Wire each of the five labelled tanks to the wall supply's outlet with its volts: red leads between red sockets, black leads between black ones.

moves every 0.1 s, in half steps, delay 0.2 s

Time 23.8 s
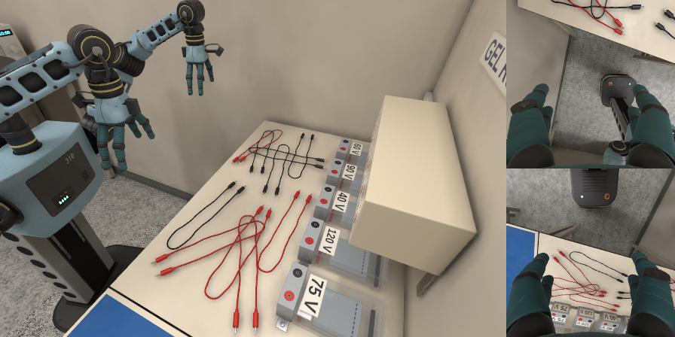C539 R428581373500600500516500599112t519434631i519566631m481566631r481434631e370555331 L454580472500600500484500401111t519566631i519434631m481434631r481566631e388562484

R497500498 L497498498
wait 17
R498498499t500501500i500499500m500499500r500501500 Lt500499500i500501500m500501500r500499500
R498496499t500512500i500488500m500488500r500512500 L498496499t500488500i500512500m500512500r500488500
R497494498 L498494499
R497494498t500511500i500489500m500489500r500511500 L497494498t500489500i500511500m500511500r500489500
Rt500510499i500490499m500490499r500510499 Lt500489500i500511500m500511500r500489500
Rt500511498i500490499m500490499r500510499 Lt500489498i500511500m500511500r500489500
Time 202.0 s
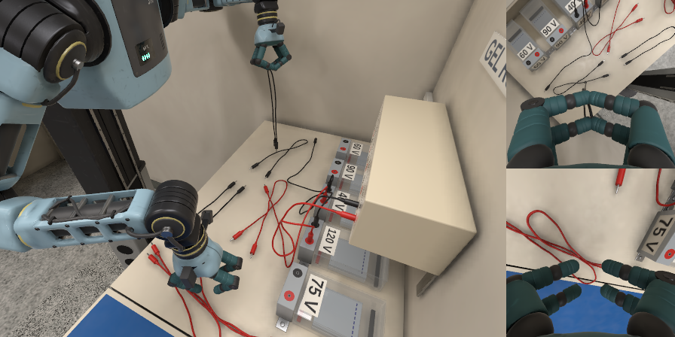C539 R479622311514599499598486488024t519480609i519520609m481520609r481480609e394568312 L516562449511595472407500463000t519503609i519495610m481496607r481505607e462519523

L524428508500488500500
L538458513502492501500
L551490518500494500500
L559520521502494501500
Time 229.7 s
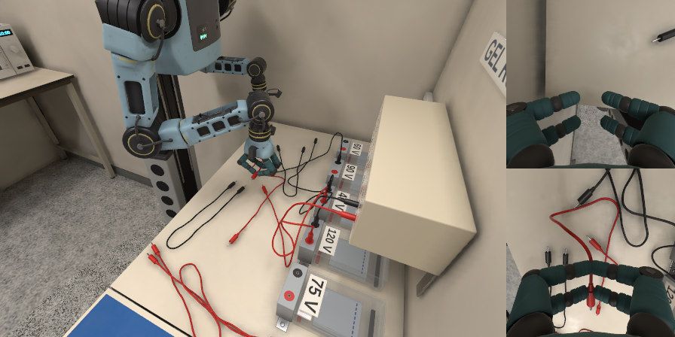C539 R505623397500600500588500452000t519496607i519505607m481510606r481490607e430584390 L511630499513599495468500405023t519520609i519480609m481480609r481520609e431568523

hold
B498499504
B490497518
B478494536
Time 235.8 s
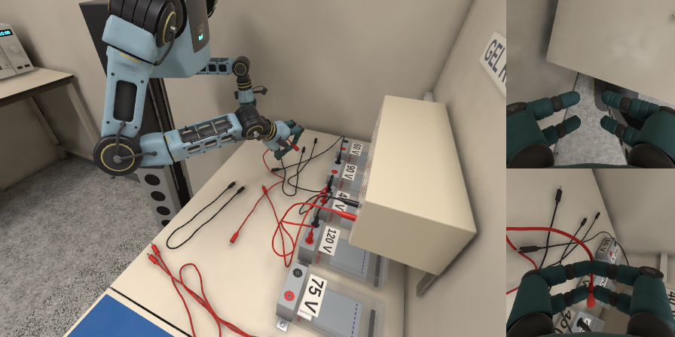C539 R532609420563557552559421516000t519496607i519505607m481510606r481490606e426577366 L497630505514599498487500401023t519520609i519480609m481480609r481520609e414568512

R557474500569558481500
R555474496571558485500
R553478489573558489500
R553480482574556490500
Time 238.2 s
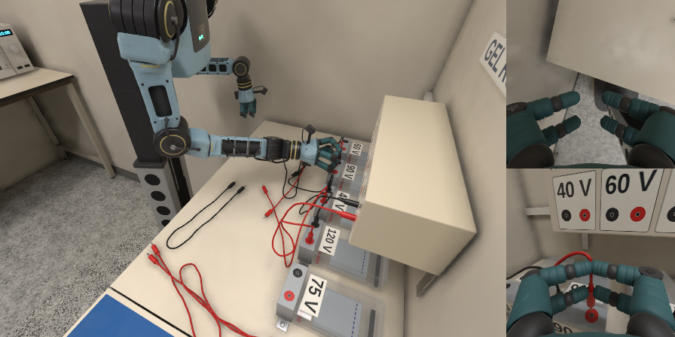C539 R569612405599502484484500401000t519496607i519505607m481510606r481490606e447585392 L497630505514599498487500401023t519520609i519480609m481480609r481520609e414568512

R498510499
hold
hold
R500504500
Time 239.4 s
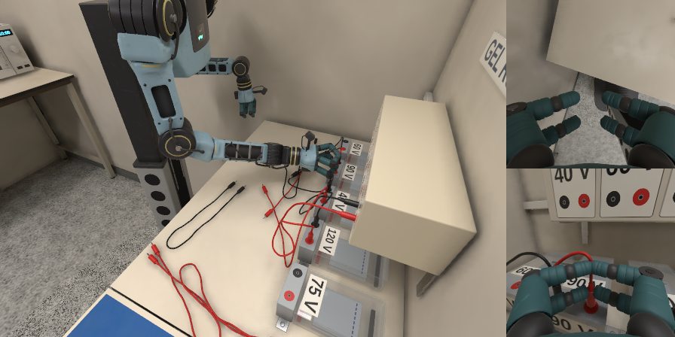C539 R570617405599501484484500401000t519496607i519505607m481510606r481490606e451585390 L497630505514599498487500401023t519520609i519480609m481480609r481520609e414568512

hold
hold
R501508498i500480478r500521479
R498502499t500507492i500486485m500484486r500516486
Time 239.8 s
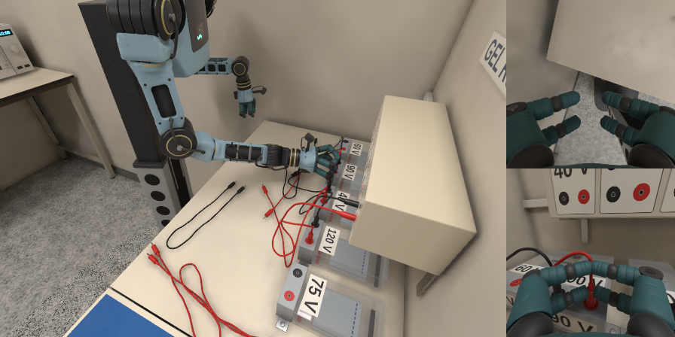C539 R569619405599501484484500401000t519496607i519505607m481510606r481490606e452585390 L496630505514599498487500401023t519520609i519480609m481480609r481520609e414568512

Rt500495499i500501497m500498497r500502497
Rt500485502i500513502m500508502r500491502
Rt500484503i500516503m500510503r500489503
Rt500486503i500517503m500511503r500489503
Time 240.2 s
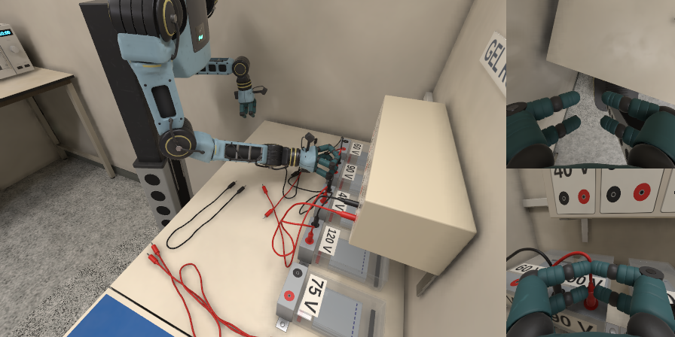C539 R569619405599502484484500401000t519493606i519506606m481511607r481489607e450585390 L497630505514599498487500401023t519520609i519480609m481480609r481520609e414568512

Rt500495502i500509502m500506502r500494502
Rt500499500i500502500m500502500r500498500
Rt500501500r500501500
R497498500i500498500
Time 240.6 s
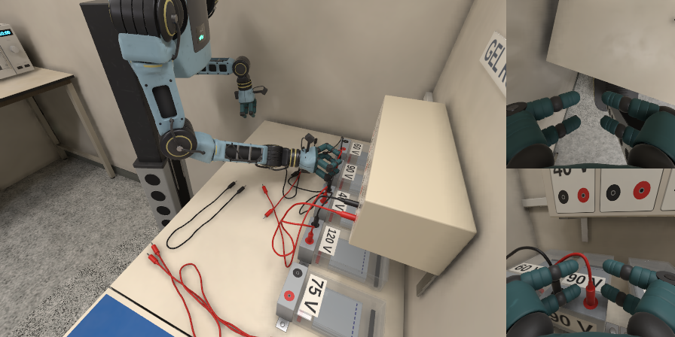C539 R570619405599502484484500401027t519479609i519522609m481521609r481479609e451585390 L497630505514599498487500401023t519520609i519480609m481480609r481520609e414568512

R479498505m500499500
R455496507
R421486514499498502500e424496489
R395474517500492503500
R385458515500474507500
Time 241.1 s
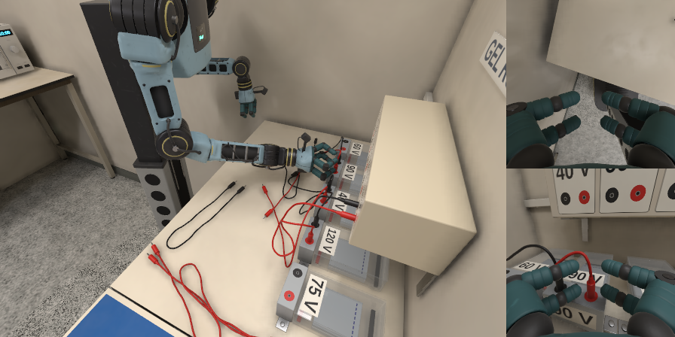C539 R565619406599502484484500401024t519479609i519520609m481520609r481480609e448585390 L497630505514599498487500401023t519520609i519480609m481480609r481520609e414568512

R388444510498452513500
R396446500495436521500
R400458494491430528500
R405476490488430536500e408440450
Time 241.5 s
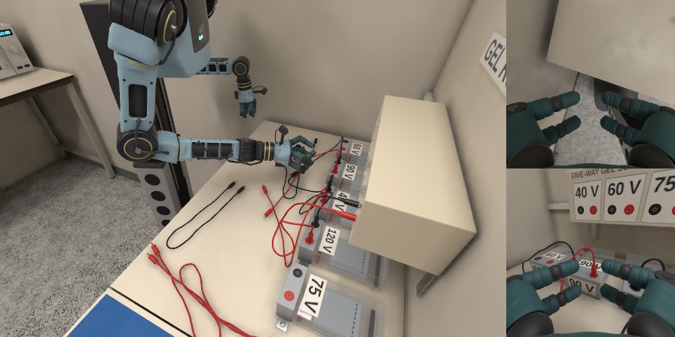C539 R547612408600508501501499400024t519479609i519520609m481520609r481480609e428581383 L497630505514599498487499401023t519520609i519480609m481480609r481520609e414568512

R408490490484432543500e427448481
R411500489478436551500
R413510486471444556500
R415518480465452561500
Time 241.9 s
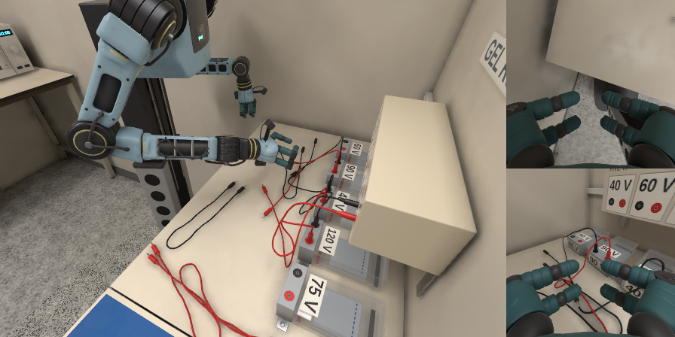C539 R530608408587531538541497409024t519480609i519520609m481520609r481480609e411571373 L497630504514599498487500401023t519520609i519480609m481480609r481520609e414568512

R417524478461458563500
R416528476455466564500
R417530474451474563500
R417532471447480563500
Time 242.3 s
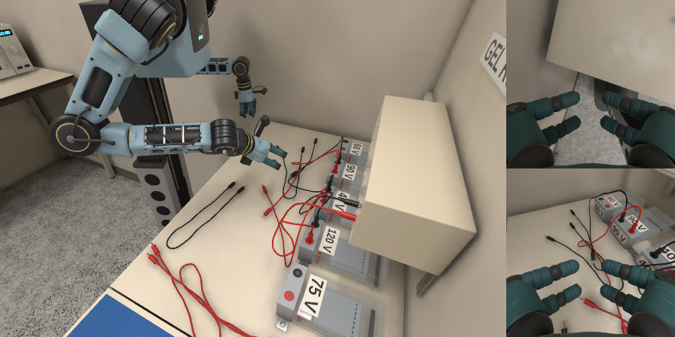C539 R515612405557565550566499425024t519480609i519520609m481520609r481480609e408568369 L497630505514599498487500401023t519520609i519480609m481480609r481520609e414568512

R415534470443486560500
R415542460441492556500
R424552452441496551500
R473564443450500541500
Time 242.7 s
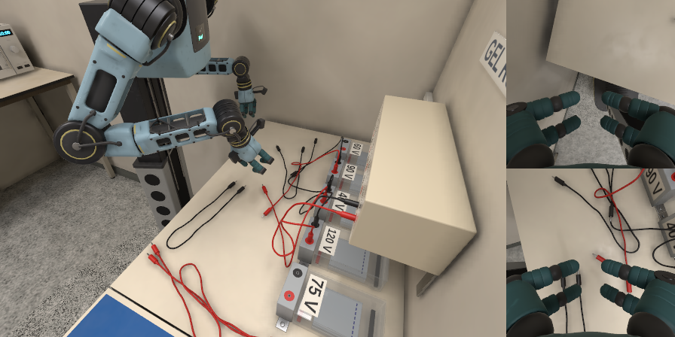C539 R499618400524592530575502433024t519480609i519520609m481520609r481480609e412569364 L497630505514599498487500401023t519520609i519480609m481480609r481520609e414568512

R530572435460500530500
R587570432477500518500
R614560432488500509500
R613548441
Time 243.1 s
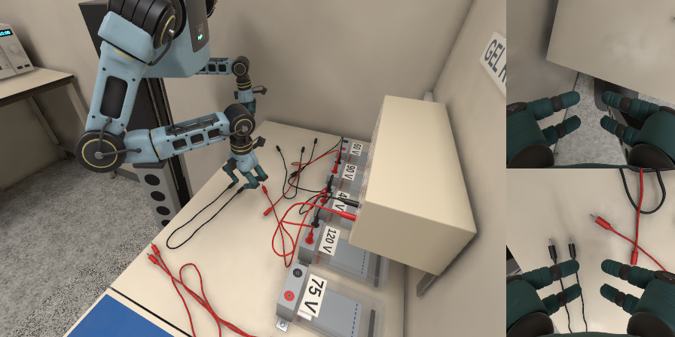C539 R496629390503600503575500434024t519480609i519520609m481520609r481480609e420573363 L496630505514599498487500401023t519520609i519480609m481480609r481520609e414568512

R594540453
R560526469
hold
R508502496
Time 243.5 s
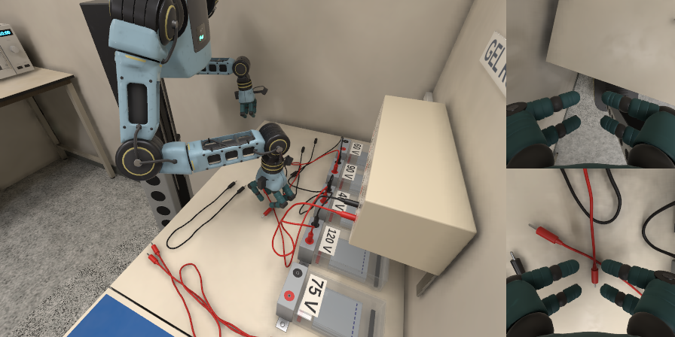C539 R514638380499600500575500433024t519480609i519520609m481520609r481480609e438579363 L497630504514599498487500401023t519520609i519480609m481480609r481520609e414568512

hold
hold
R498504503508498493500
R492508507514496488500
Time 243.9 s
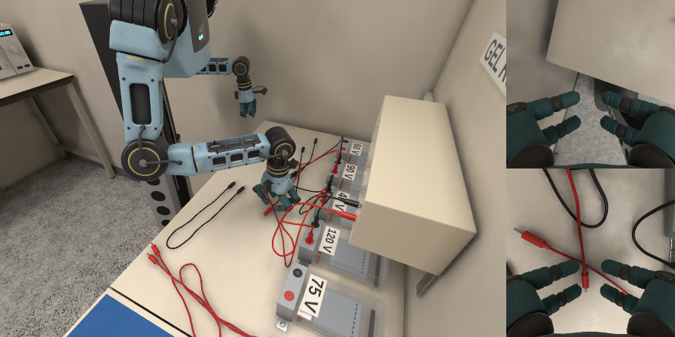C539 R516639379500600500575500433024t519480609i519520609m481520609r481480609e442580363 L497630505514599498487500401023t519520609i519480609m481480609r481520609e414568512

R490510510520496483500
R490510510520496483500
R492518507515496486500
R495528504
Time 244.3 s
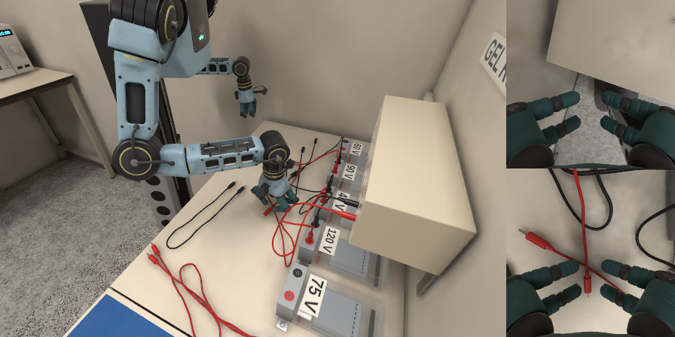C539 R516640380505600506576500435024t519480609i519520609m481520609r481480609e438579362 L497630505514599498487500401023t519520609i519480609m481480609r481520609e414568512

R499530502
R499526502
hold
hold
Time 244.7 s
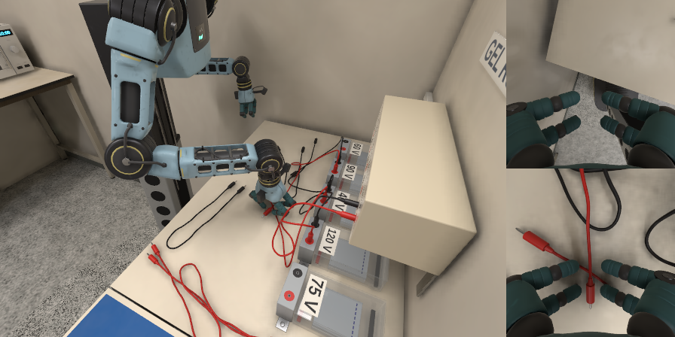C539 R515645381511598513577500436024t519480609i519520609m481520609r481480609e434578362 L497630504514599498487500401023t519520609i519480609m481480609r481520609e414568512

hold
Rr500499501
Rm500501502
Rt500505500i500495500m500496502r500504501
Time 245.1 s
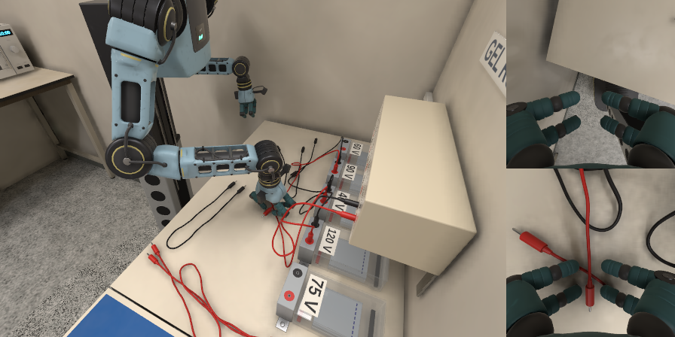C539 R515645381511599513577499436024t519480609i519520609m481520608r481481608e434578363 L497630505514599498487500401023t519520609i519480609m481480609r481520609e414568512

R500510500
R500512500t500505500i500495500m500501501r500504501
R497512500t500505500i500495500r500504501
Rt500505500i500495500r500504501
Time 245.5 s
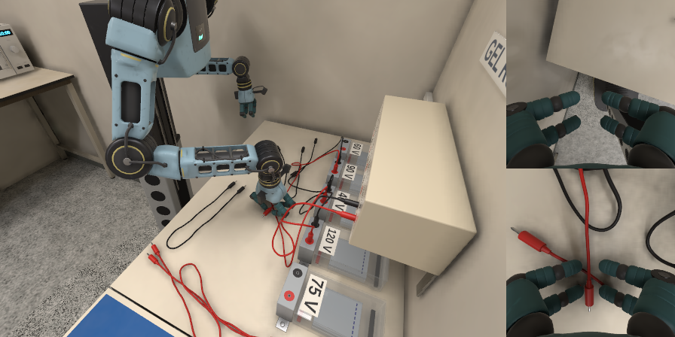C539 R515645381511599513577499436016t519484609i519516609m481518608r481484608e435578363 L497630505514599498487500401023t519520609i519480609m481480609r481520609e414568512

Rt500505500i500495500
Rt500505500i500495500r500503502
Rt500505500i500495500m500502503r500503502
Rt500505500i500495500r500503502
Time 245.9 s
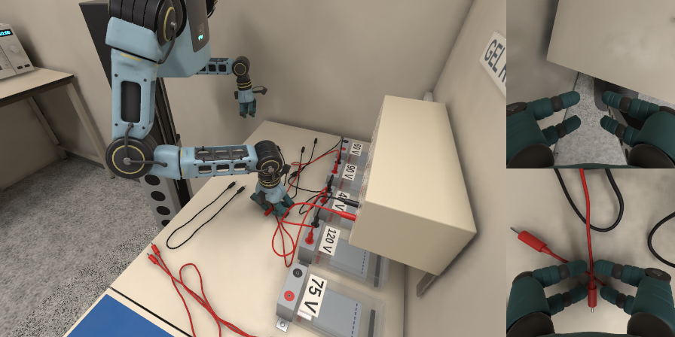C539 R515646382511599512577499436007t519489609i519512609m481519606r481488607e435579363 L497630505514599498487500401023t519520609i519480609m481480609r481520609e414568512

Rt500505500i500495500r500503502
Rt500505500i500495500r500503502
Rt500505500i500495500r500503502
Rt500505499i500494499r500498502
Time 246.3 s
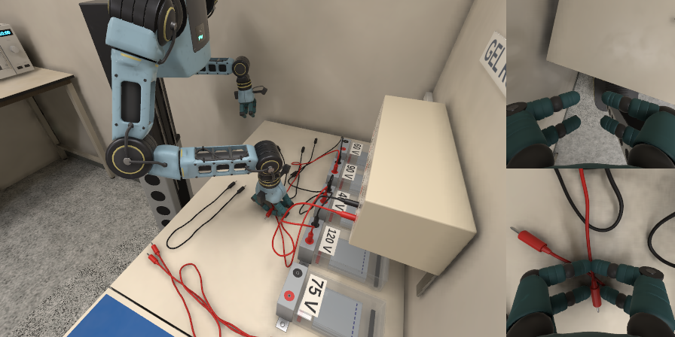C539 R515646382511599512577499436000t519494610i519507610m481519606r481493607e435579363 L497630505514599498487500401023t519520609i519480609m481480609r481520609e414568512

Rt500502498i500497498r500499502
Rt500509491i500486488m500490496r500509494
Rt500515484i500478476m500481487r500517484
Rt500518480i500475468m500476480r500521477
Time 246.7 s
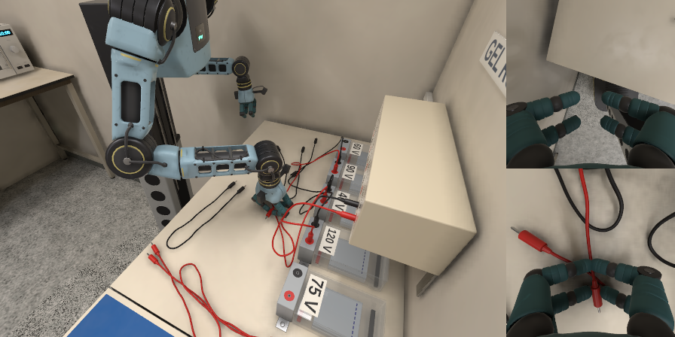C539 R515646382511599512577499436000t519495612i519507612m481519606r481494607e435579363 L497630505514599498487500401023t519520609i519480609m481480609r481520609e414568512

Rm500478482r500520478
Rm500479483
Ri500475470
R496502502r500519479
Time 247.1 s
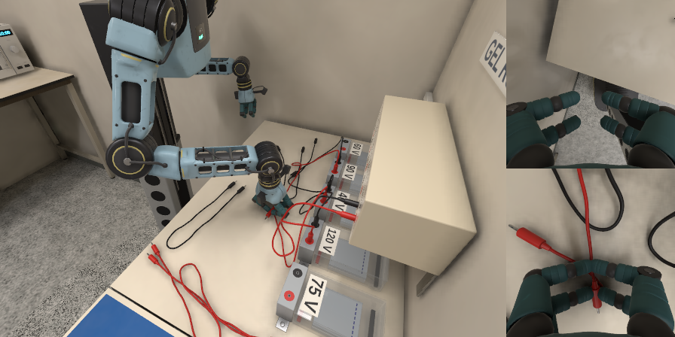C539 R515646381511599513577499436000t519496610i519506610m481516604r481496606e435579363 L497630505514599498487500401023t519520609i519480609m481480609r481520609e414568512

R483484510
R461462519
R430446535m500481485
R403442548m500481484r500520478
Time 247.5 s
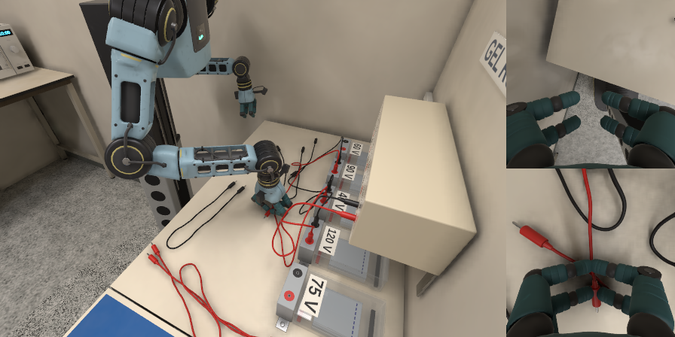C539 R514645382511599513577500436000t519496610i519506610m481515604r481496606e434578363 L497630504514599498487500401023t519520609i519480609m481480609r481520609e414568512

R395440555500492500500
R411436547498480499500
R462432522497458498500m500480483
R512434497497440498500
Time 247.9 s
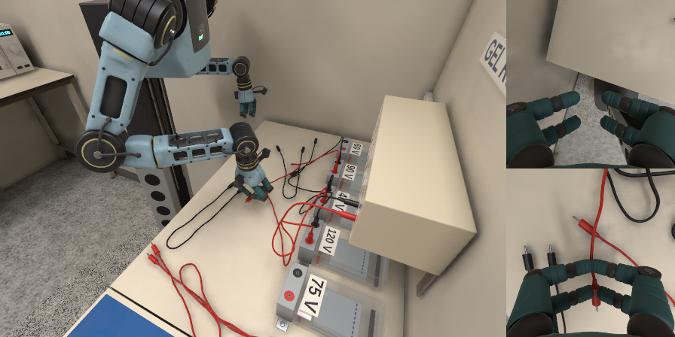C539 R498635390512598513578499438000t519496610i519506610m481515605r481497607e421573363 L497630505514599498487500401023t519520609i519480609m481480609r481520609e414568512

R544436480494426498500r500520477
R550440472491418498500m500480482
R544442470490416500500
R536444467490416500500
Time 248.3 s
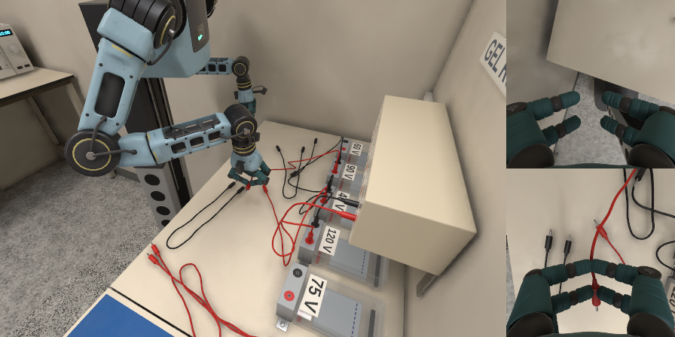C539 R498625390510599514593496463000t519496610i519506610m481515605r481497607e422570355 L496630505514599498487500401023t519520609i519480609m481480609r481520609e414568512

R533446465489418502500
R535446459488418503500
R539448454486418505500
R544448450485420507500
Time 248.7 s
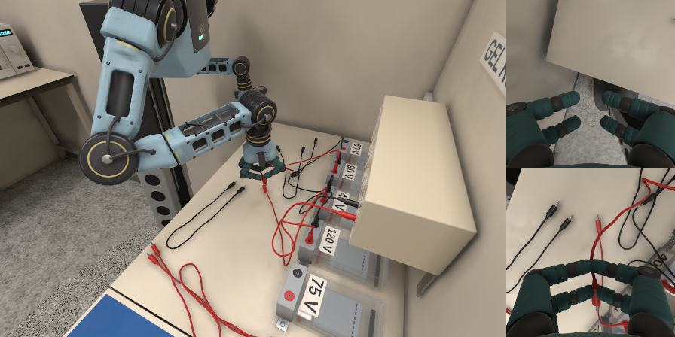C539 R506614384503599510598495518000t519496610i519506610m481515605r481497607e436567343 L497630504514599498487500401023t519520609i519480609m481480609r481520609e414568512

R551446443486422509500e589448449
R559444439486424512500e596430447
R571446433488428513500e599422453
R585452428489436515500e596432471
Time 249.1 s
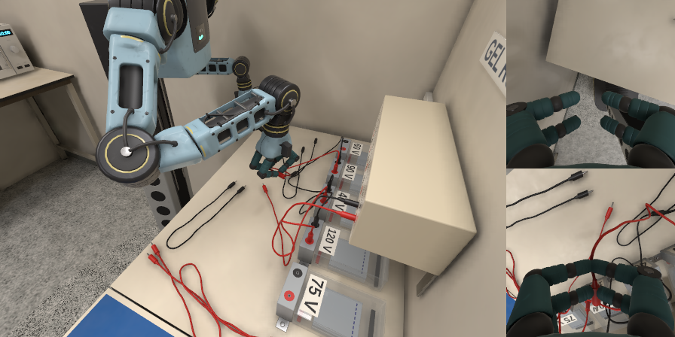C539 R513605375496600501579503562000t519496610i519506610m481515605r481497607e450561335 L497630504514599498487500401023t519520609i519480609m481480609r481520609e414568512

R598468428493448512500e588460495
R604484430495462511500
R596500444496476505500
R577508460
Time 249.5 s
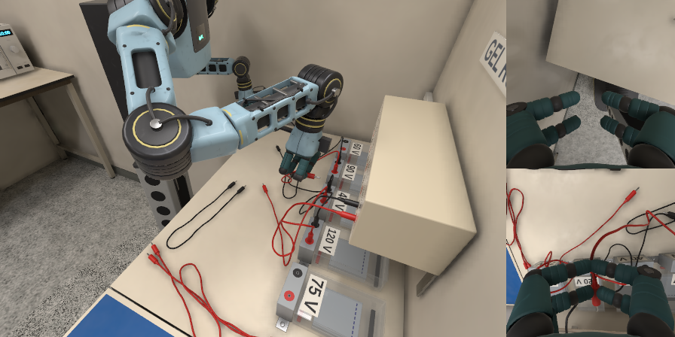C539 R528598362488599493551512585000t519496610i519506610m481515605r481497607e466550329 L497630504514599498487500401023t519520609i519480609m481480609r481520609e414568512

R548508478
hold
hold
hold
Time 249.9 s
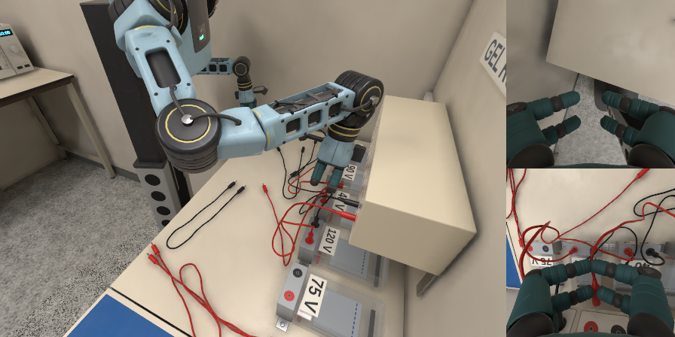C539 R541599355486599491544514589000t519496610i519506610m481515605r481497607e476550333 L497630504514599498487500401023t519520609i519480609m481480609r481520609e414568512

hold
hold
hold
hold
R499498504
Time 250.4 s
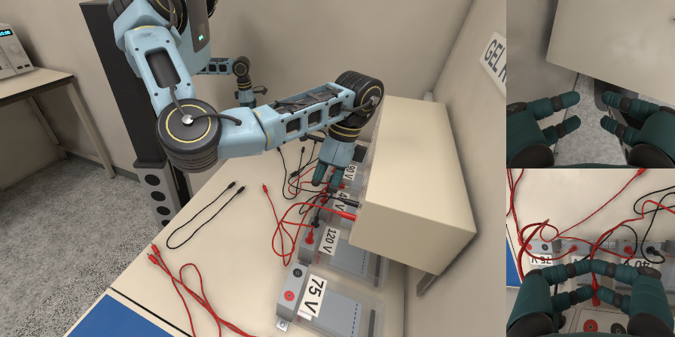C539 R541599355487599490544514589000t519496610i519506610m481515605r481497607e477550334 L497630504514599498487500401023t519520609i519480609m481480609r481520609e414568512

hold
hold
hold
hold
R501496496500504500500
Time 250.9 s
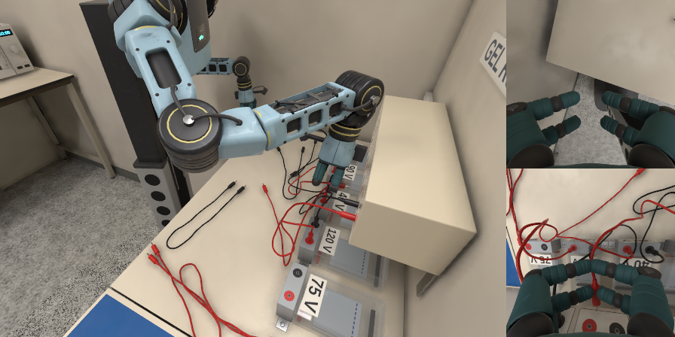C539 R541599355488599490544514589000t519496610i519506610m481515605r481497607e477551334 L497630504514599498487500401023t519520609i519480609m481480609r481520609e414568512

R505492489500508500500
R509488484501510498500
R511488485500510497500
R513492485
R517496487
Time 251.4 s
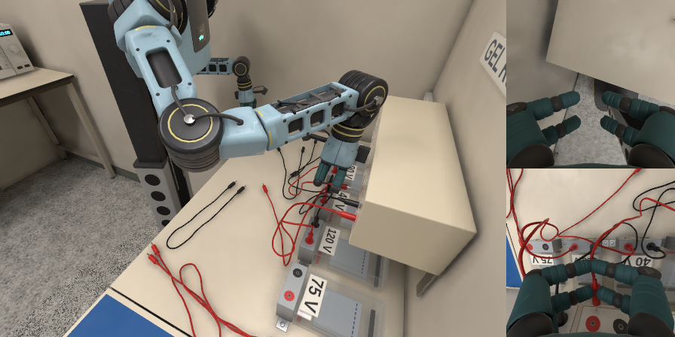C539 R542598354487599491547514587000t519496610i519506610m481515605r481497607e477550334 L497630504514599498487500401023t519520609i519480609m481480609r481520609e414568512

R517498490
R515498493
hold
Rr500520476
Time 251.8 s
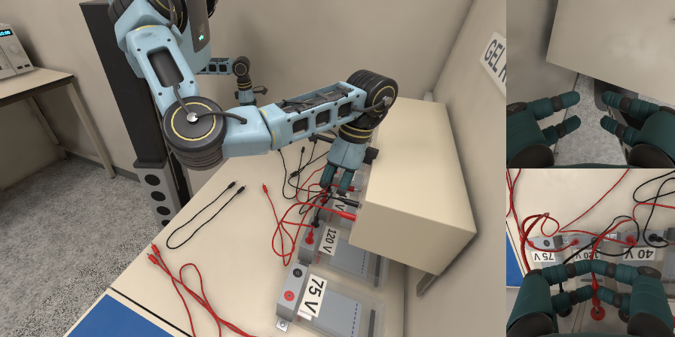C539 R545598351488599491550514586000t519496610i519506610m481515605r481497607e479550335 L497630504514599498487500401023t519520609i519480609m481480609r481520609e414568512

hold
hold
hold
R507500498
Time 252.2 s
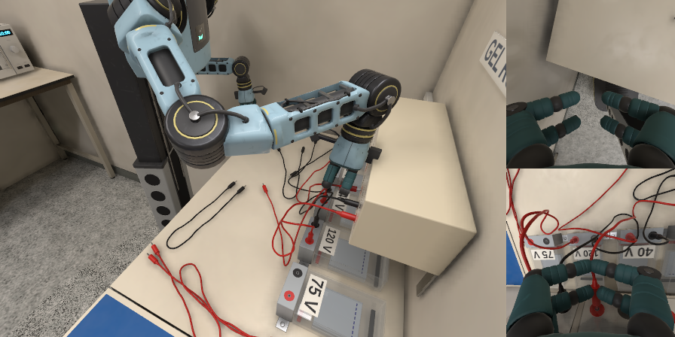C539 R546597351488599491549514586000t519496610i519506610m481515605r481497607e480550335 L497630505514599498487500401023t519520609i519480609m481480609r481520609e414568512

R509500494
hold
hold
hold
hold
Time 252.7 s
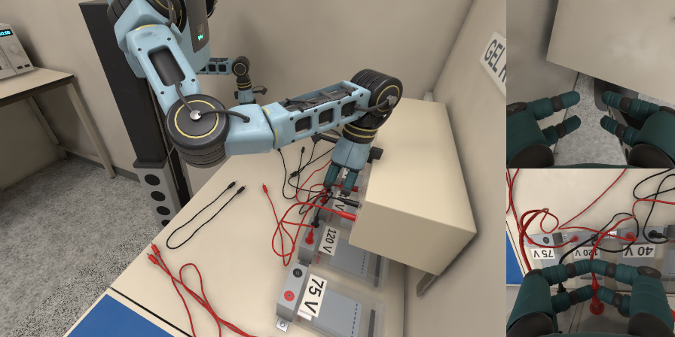C539 R547597351488599491549514586000t519496610i519506610m481515605r481497607e480550335 L497630505514599498487500401023t519520609i519480609m481480609r481520609e414568512

R511502495
R516502492
R521504488
R525504486
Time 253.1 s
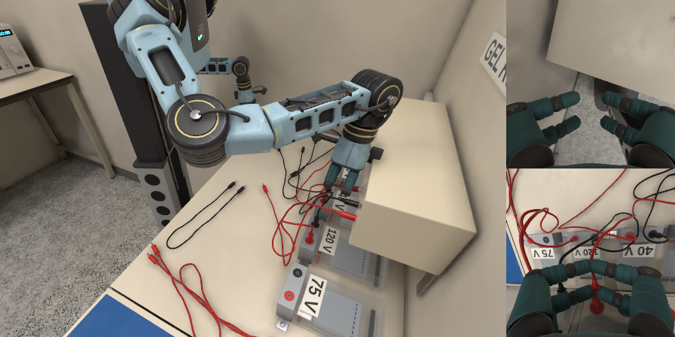C539 R547597351488599491549514586000t519496610i519506610m481515605r481497607e481550335 L496630505514599498487500401023t519520609i519480609m481480609r481520609e414568512

hold
hold
hold
R514508491
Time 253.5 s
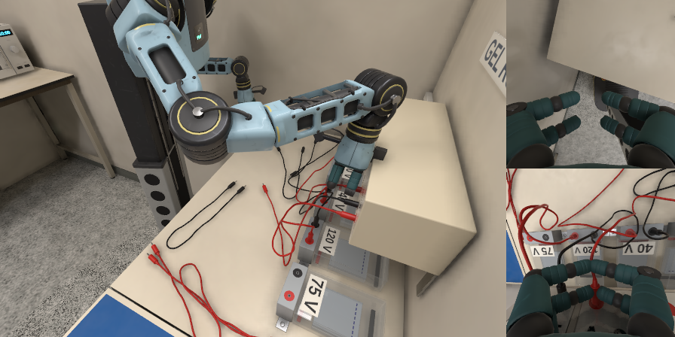C539 R548597350489599491549514586000t519496610i519506610m481515605r481497607e482550336 L496630505514599498487499401023t519520609i519480609m481480609r481520609e414568512

hold
hold
hold
R506506495t500515483i500478474m500482484r500517480
R498504499t500504492i500490488m500489494r500506492
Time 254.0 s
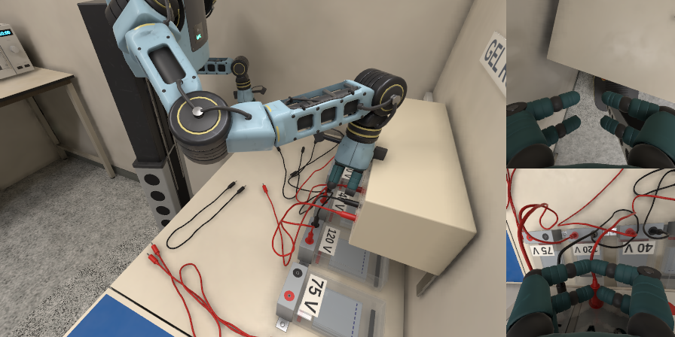C539 R549597350489599490549514586000t519496610i519506610m481515605r481497607e482550336 L496630505514599498487499401023t519520609i519480609m481480609r481520609e414568512

Rt500490498i500507497m500500501r500490500
R498504499t500485500i500515500m500505504r500484502
Rt500485501i500517501m500506504r500483502
Rt500491502i500512502m500507505
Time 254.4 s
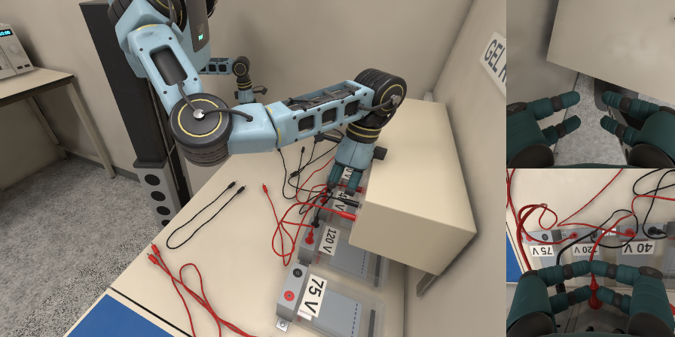C539 R549597350489599491549514586000t519492607i519507607m481515605r481492606e482550336 L497630505514599498487500401023t519520609i519480609m481480609r481520609e414568512

Rt500497500i500505501r500495501
R494496501i500501500m500501500
R491476506r500501500e501482488
R481454513500502500500i500499500m500499499r500501500e493464475
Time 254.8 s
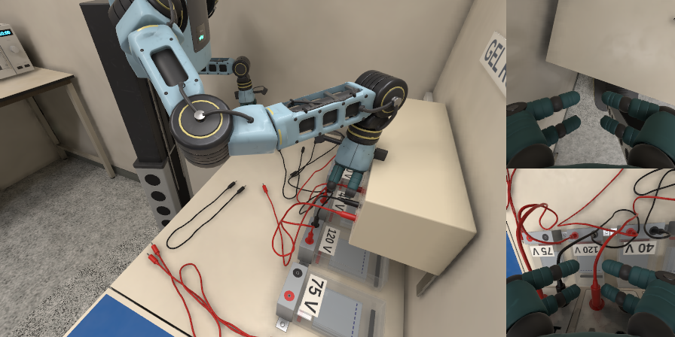C539 R548597350488599491550514586025t519480609i519521609m481521610r481479609e481550336 L497630504514599498487500401023t519520609i519480609m481480609r481520609e414568512

R449442529498510499500e475446457
R415448552498522499500e454448451
R394474576498538496500
R393502598496552495500
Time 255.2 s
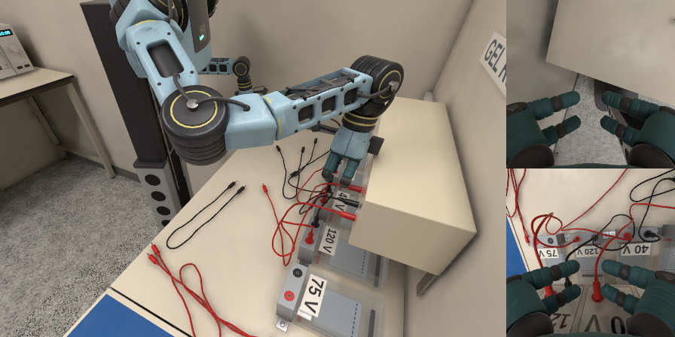C539 R544590353489599490552514584024t519480609i519520609m481521609r481480609e480545332 L497630504513599498487500401023t519520609i519480609m481480609r481520609e414568512

R410526613496562492500
R428538621496566492500
R443546625496570492500
R452548623499574492500e520554540
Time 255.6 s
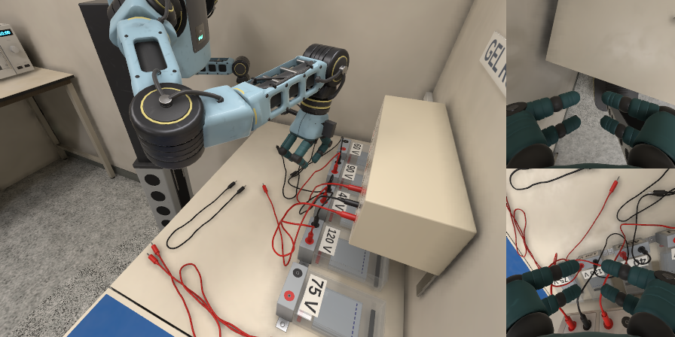C539 R529590366490599490572514568024t519480609i519520609m481521609r481480609e472542327 L497630504514599498487500401023t519520609i519480609m481480609r481520609e414568512

R458548621500576490500e525550543
R464548617500576490500e523554549
R466548617500578490500e521564560
R468550615500578490500
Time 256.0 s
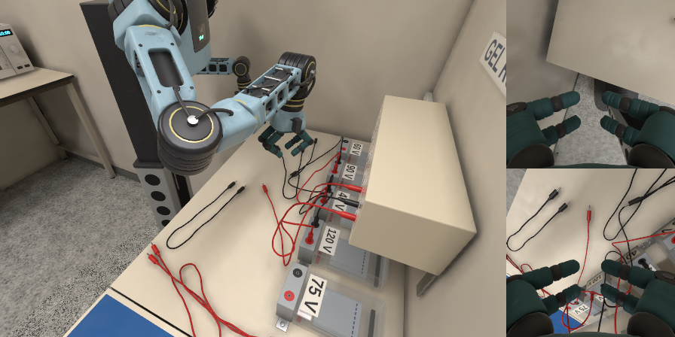C539 R519599389493599492596509526024t519480609i519520609m481521609r481480609e475551333 L497630504514599498487500401023t519520609i519480609m481480609r481520609e414568512

R469552616503578490500
R470552615503578490500
R472556616504576491500
R474560617504574491500
